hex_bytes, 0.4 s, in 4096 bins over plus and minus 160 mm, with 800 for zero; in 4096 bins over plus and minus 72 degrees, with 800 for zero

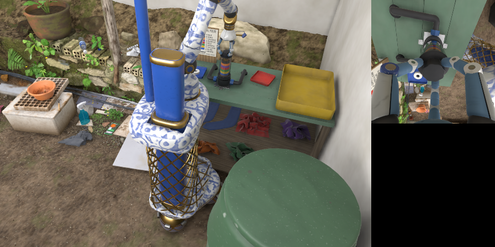R 249 815 1568, 1 100 -1, -66 0 -76, 45, tips 0 -31 145, 25 12 145, -25 21 145. Base. Camera 1041, 0 66 75, 100 0 0

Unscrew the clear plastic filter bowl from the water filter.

7FD8017F77FE7FED73B148008008007F3803809800800800800800800
